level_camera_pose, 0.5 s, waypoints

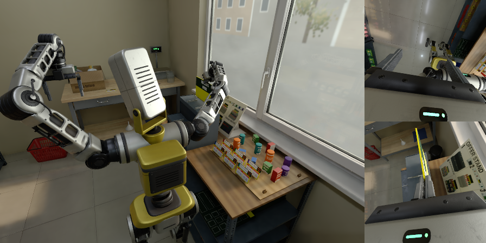R 178 438 1442, -27 71 65, 92 0 39, 3. L -494 290 774, 0 100 0, 91 0 42, 110. Base. Camera 874, 0 48 88, 100 0 0
R545609610473571565592500539003 L377573443500600500591500542110 B500500500

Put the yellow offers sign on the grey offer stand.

R544611610473571565592500539000
